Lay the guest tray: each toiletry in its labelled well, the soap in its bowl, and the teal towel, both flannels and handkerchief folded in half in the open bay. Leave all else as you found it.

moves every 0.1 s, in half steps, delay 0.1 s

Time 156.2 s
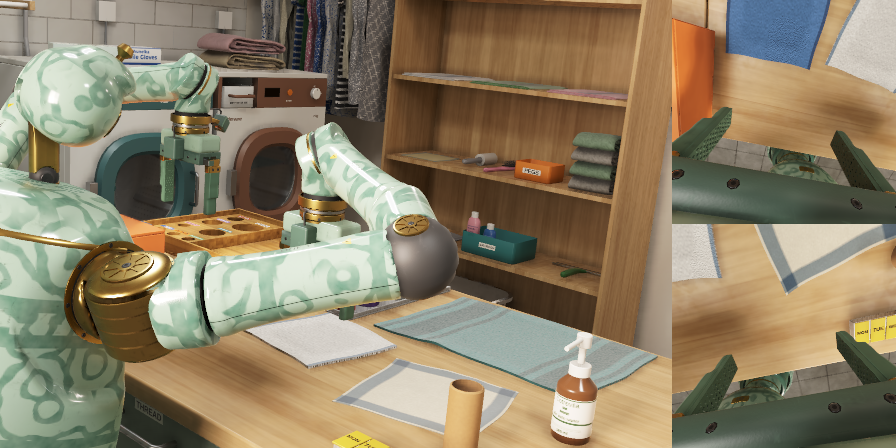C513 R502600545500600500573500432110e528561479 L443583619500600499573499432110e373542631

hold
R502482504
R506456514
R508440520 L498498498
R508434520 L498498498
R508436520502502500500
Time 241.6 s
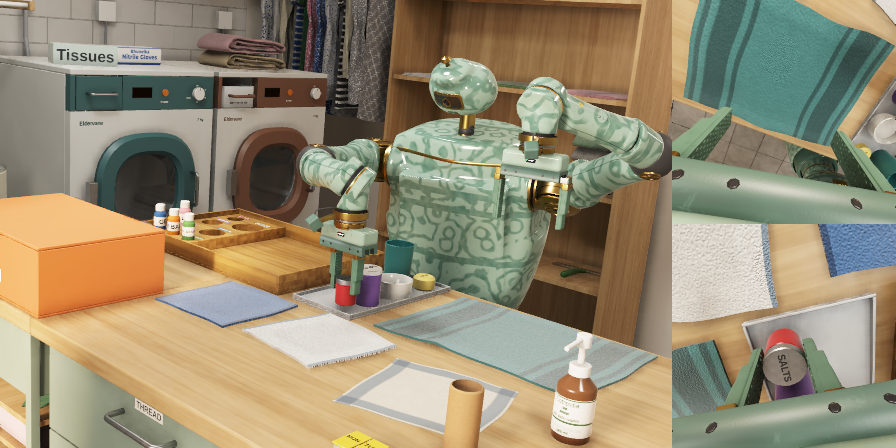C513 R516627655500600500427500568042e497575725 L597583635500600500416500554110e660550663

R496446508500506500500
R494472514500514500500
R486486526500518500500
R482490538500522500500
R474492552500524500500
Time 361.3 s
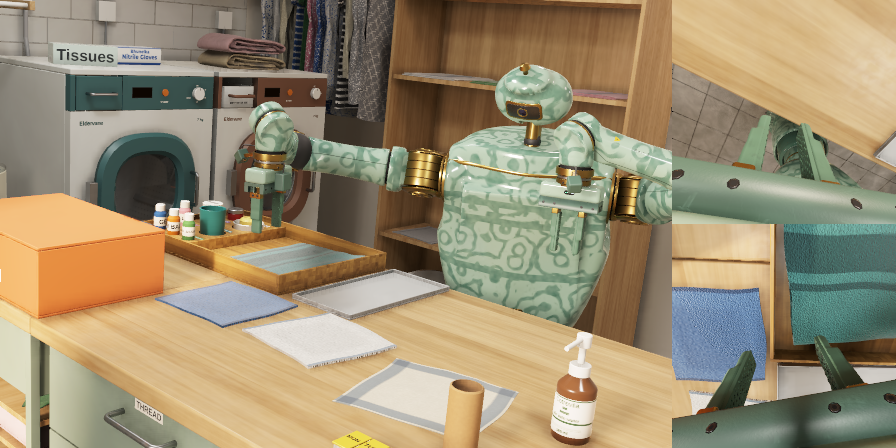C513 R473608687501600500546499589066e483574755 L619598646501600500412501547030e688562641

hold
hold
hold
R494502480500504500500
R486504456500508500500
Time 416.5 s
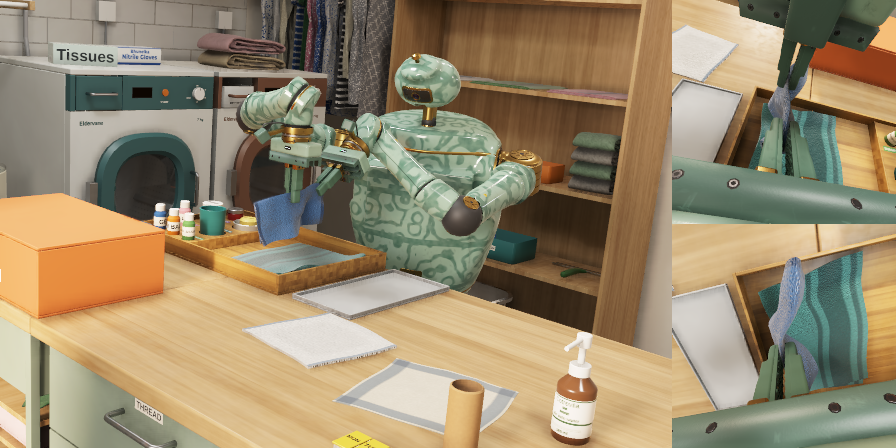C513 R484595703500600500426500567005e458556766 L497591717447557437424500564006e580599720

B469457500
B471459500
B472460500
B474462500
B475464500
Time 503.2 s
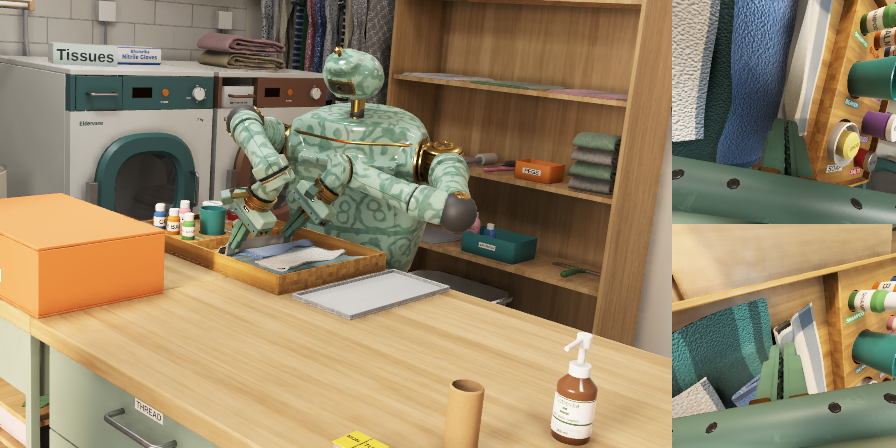C513 R453628724460584536437446556002e452562771 L481627756439579508437446555002e578597723

R510498494506500506500 L508498494504500506500
R506498498 L504498496
hold
hold
L500500502
hold
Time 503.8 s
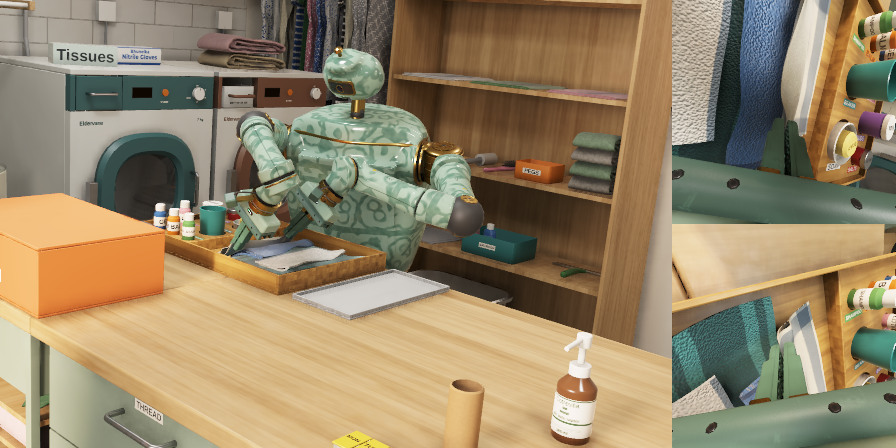C513 R454628723457582538439442554002e458565769 L482627754437577509438443554002e582599724

hold
hold
L500500502
hold
hold
hold
R500500500500500500515 L500498502500500500515
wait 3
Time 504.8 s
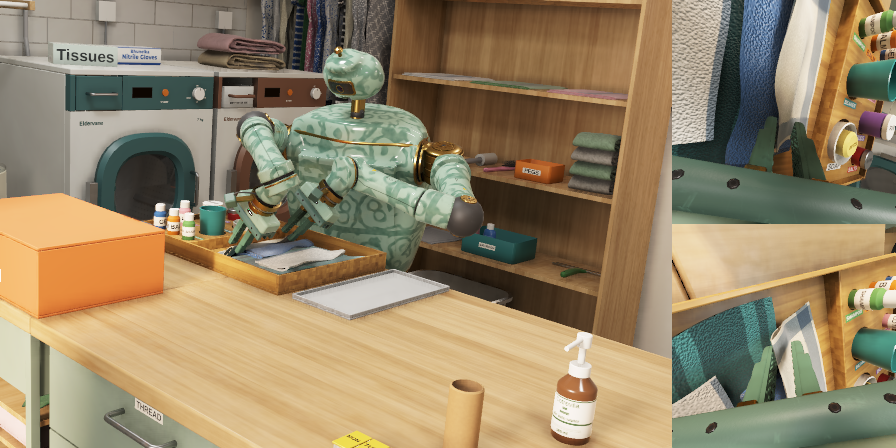C513 R454628722457582538439442554017e458565769 L482627755437577510438443554017e582600724

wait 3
R502496500 L502498500
R504492498498500498500 L504494498
R508486496 L508486496498502498500
R510480494496500498500 L510480492498502496500
R514474490492500494500 L514476488494500492500
R518470488490500488500 L516472486490500490500e494462494
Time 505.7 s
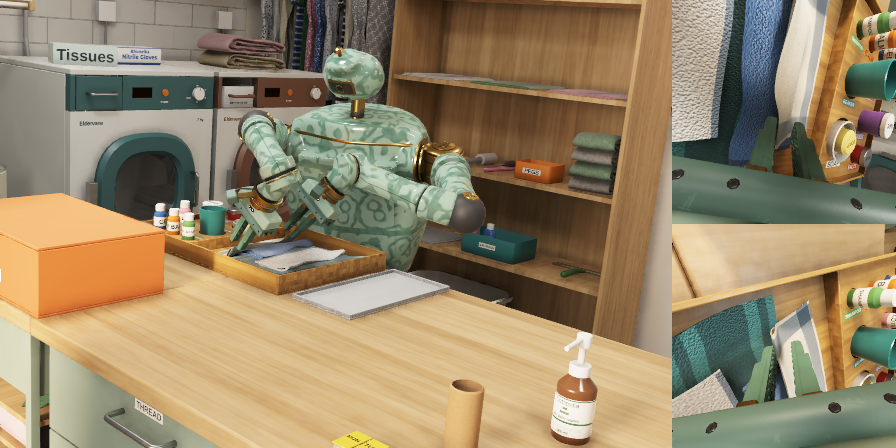C513 R455625721458583537438444555017e459564769 L484625754438578510438444555017e583597723

R514470490490500488500 L514472490490500490500e492464496
R510476492492500492500 L510476492492500492500
R506484494496500496500 L506486496
R504494498 L504494498498500498500
hold
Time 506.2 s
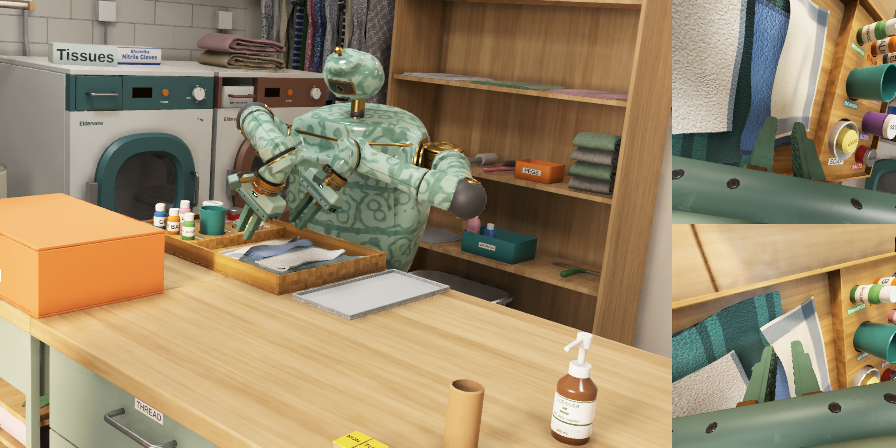C513 R459619719465588531434453559017e458560771 L487619751444583504434453558017e582589722

hold
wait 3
R498498502
hold
hold
R502500502
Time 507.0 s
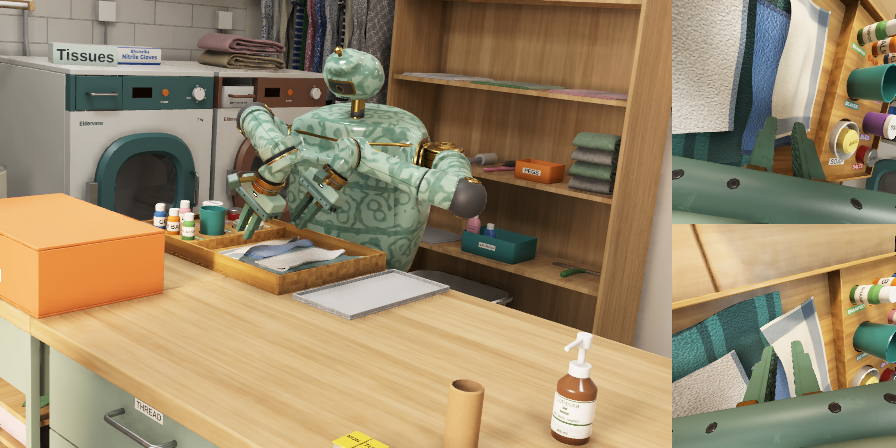C513 R458619719465588531434453559017e458560771 L487618751444583504434453558017e582589722

hold
R500492502498500496540 L498496506498500498540
R500480506494500492540 L498490512496500496540
R498468512488498488540e444466520 L496484518492500492540
R498460518484498484533 L496478522490500488522
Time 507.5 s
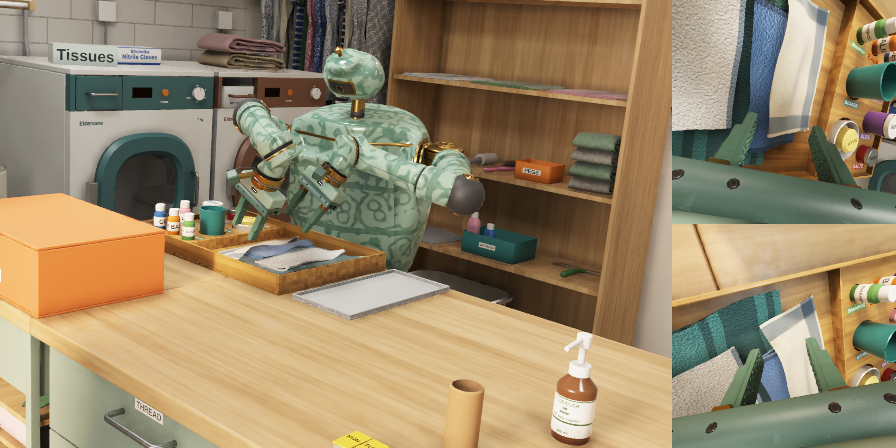C513 R459617719468590529432457560057e455558772 L487617752446584502433455559057e581587722

R498456524482500480500 L498474522490500488500
R498454528484500480500 L500472520490498488500
R498456534488498482500 L504472518488498488500
R494460538492494488500 L506472512488500488500
R490462542494492492500 L508472510490500486500
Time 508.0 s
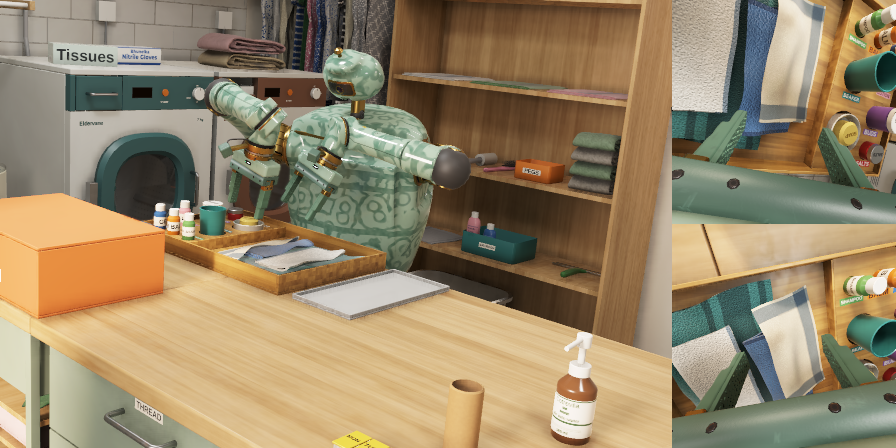C513 R458606726483597515426477563080e436548781 L486610757455589493428469562080e571573722

R490462548496492492500 L512472510494500486500
R490464554496494492500 L514472508496500486500
R488464558496494492500 L516470504498502484500
R485464564496492494500 L520470502502502482500
R485466570496492494500 L524470498502502484500
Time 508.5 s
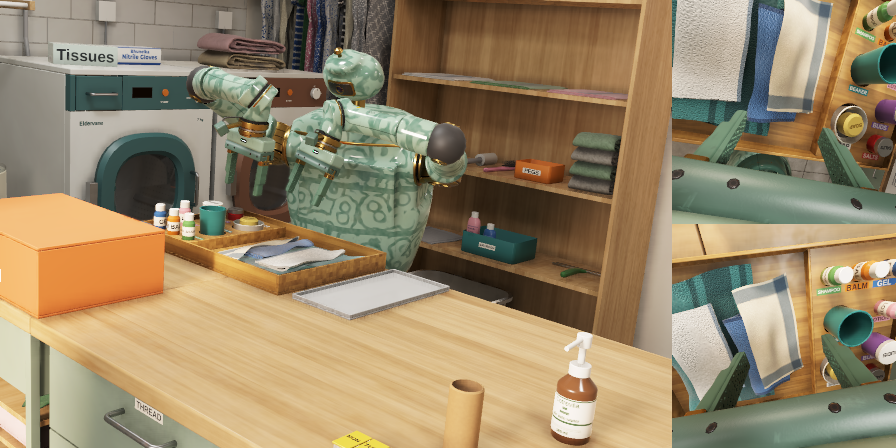C513 R455596739489599509420486559080e423542794 L490603758468594490426481564080e568560726

R483468574496492494500 L526470494502502484500
R481468578496492492500 L528470492500502484500
R481470584498492492500 L530470488500502484500
R479472590498492492500 L534468486502502484500
R479474594496492494500 L538468482502500482500
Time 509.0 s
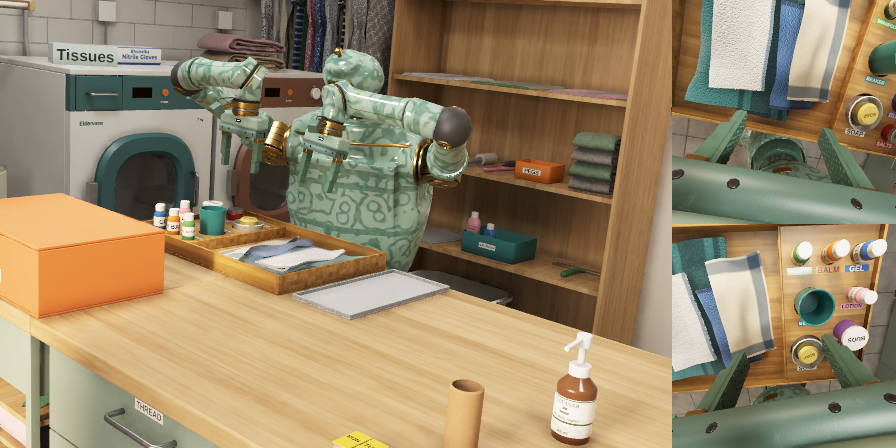C513 R450588760495600504415494553080e409540812 L497595756481598492425491566080e571551729

R477476598496494494500 L540468480500500482500e522474510
R479480590498494494500 L536472480500502484500e520480508
R483484574500494494500 L530478484500502488500e516486506
R490492546 L520486488500500492500
R496496520
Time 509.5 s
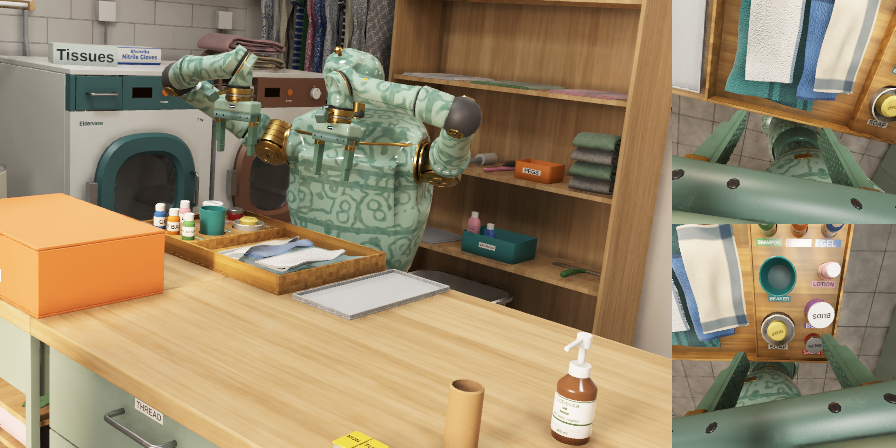C513 R445583781500600499412500548080e399543834 L506588752494600494425499567080e576545731

L502498498
R502498502500500500500
hold
hold
R500500500
